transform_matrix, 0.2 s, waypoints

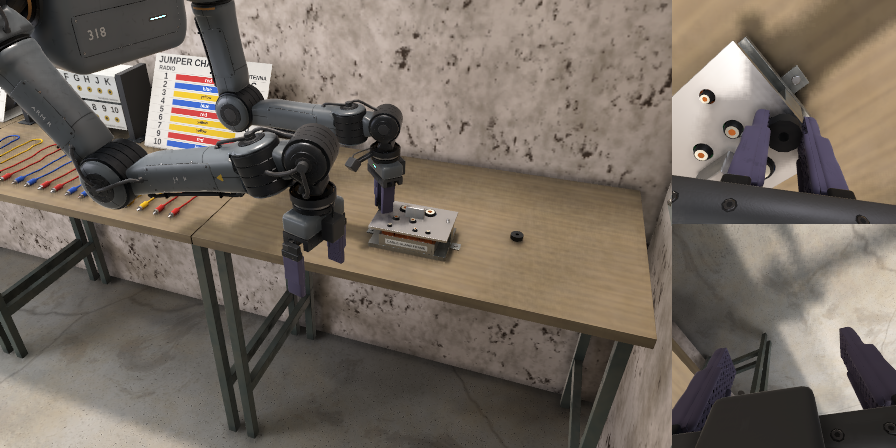R 564 -81 219, 0 0 -100, 0 -100 0, 94. L 423 357 76, 0 0 -100, -82 57 0, 27. Base. Camera 1020 -637 775, -50 67 -55, 81 59 -3
right matrix: 1.000 0.000 0.000 0.564 0.000 -1.000 0.000 -0.081 0.000 0.000 -1.000 0.219; gripper: 0.094
left matrix: -0.567 -0.824 0.001 0.423 -0.824 0.567 -0.002 0.357 0.001 -0.001 -1.000 0.076; gripper: 0.027
base: 0.000 0.000 0.000

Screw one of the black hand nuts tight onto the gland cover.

right matrix: 1.000 0.000 0.000 0.565 0.000 -1.000 0.000 -0.081 0.000 0.000 -1.000 0.220
left matrix: -0.883 -0.469 0.000 0.424 -0.469 0.883 -0.002 0.357 0.001 -0.001 -1.000 0.077; gripper: 0.000
